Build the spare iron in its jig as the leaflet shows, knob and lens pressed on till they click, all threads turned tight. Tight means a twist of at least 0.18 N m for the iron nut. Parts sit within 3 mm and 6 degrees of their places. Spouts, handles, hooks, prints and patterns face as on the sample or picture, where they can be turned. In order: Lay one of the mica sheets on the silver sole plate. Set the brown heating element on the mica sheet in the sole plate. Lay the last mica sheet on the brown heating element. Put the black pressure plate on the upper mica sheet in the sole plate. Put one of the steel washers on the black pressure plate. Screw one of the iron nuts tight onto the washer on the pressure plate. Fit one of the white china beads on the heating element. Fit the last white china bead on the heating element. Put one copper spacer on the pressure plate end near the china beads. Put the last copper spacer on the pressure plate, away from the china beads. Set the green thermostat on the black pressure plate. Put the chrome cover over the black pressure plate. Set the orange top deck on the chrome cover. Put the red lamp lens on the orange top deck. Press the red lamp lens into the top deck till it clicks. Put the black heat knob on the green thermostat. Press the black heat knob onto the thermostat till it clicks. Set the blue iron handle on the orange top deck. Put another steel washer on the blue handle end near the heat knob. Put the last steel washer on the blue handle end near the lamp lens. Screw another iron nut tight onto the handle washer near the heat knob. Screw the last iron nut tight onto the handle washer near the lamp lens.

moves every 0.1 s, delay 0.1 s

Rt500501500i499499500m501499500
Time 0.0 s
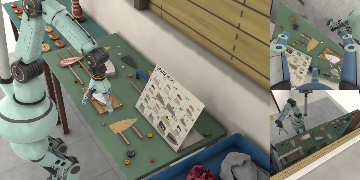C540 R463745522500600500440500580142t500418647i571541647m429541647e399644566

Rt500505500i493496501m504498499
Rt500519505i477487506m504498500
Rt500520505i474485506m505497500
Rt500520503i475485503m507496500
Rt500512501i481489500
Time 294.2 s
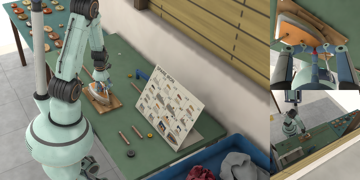C540 R454795606500600500551500414011t500487632i511506632m488507632e447652574

hold
hold
R499500500
hold
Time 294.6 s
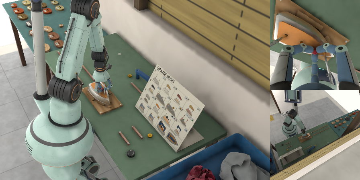C540 R454795606500600500551500414011t500487632i511506632m488506632e447652575

R500502500
R500503500
R500503500
R500503500
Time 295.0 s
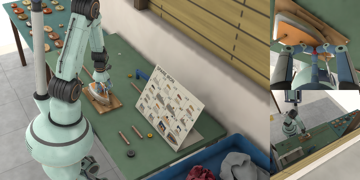C540 R454796606500600500551500414011t500487632i511506632m488506632e448653576

hold
R500501500
hold
hold
R500501500
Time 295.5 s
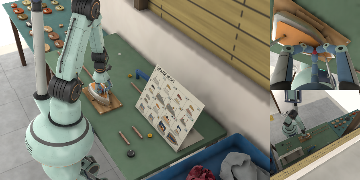C540 R454797606500600500551500414011t500487632i511506632m488506632e448653577

hold
R500501500
hold
hold
Rt500502500i497498499m504498498
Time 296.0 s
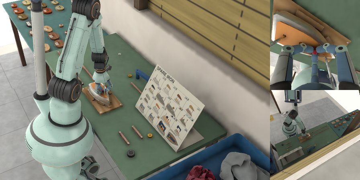C540 R454798606500600500551500414011t500487632i511506632m488506632e448653577

Rt500501500i499499500m501499500
Rt500499500i501501500m499501500
Rt500497499i503502499m497502499
Rt500496499m497502499
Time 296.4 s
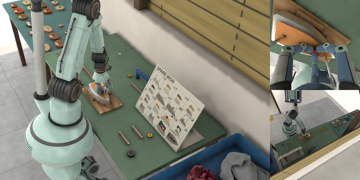C540 R454797606500600500551500414012t500486633i512506633m487506633e448653577

hold
hold
hold
Rt500499501
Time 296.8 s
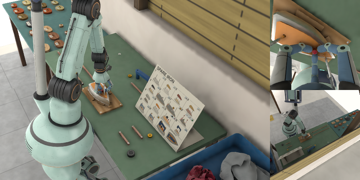C540 R454797606500600500551500414018t500483631i514508632m484508632e448653577

R500496500
R500492500
R499490500i501501500
R499491500
